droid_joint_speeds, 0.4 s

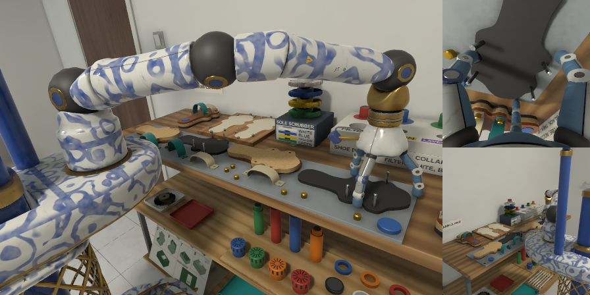R joints -110 -78 -130 38 -51 76 -30, 420 -540 24, 0 -1 -100, 98 -19 0, 137, tips 0 -77 146, 66 38 147, -66 38 147. Torso joints 541. Base. Camera -159 -640 370, 66 64 -40, 66 -74 -10

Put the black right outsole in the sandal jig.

[-0.01, -0.02, 0.00, -0.02, -0.01, -0.01, -0.01, 0.10, 0.000, 0.015, 0.000, -0.012, -0.007, -0.002, 0.012, -0.005, -0.001, 0.000, 0.000, 0.000, 0.000]
